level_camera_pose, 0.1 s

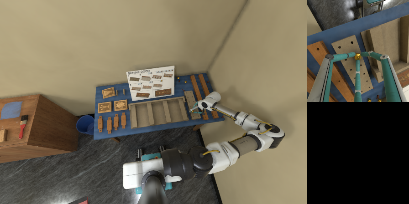R 353 1106 438, -23 97 5, -73 -21 65, 21, tips 0 -16 200, 14 9 200, -15 8 199. Base. Camera 1156, -1 90 43, 100 1 0
R588777359477597505427479565021t500500500i500500500m500500500 B500500500

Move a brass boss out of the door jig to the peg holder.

R588778359477597505427479565006t500505499i495497498m505497499
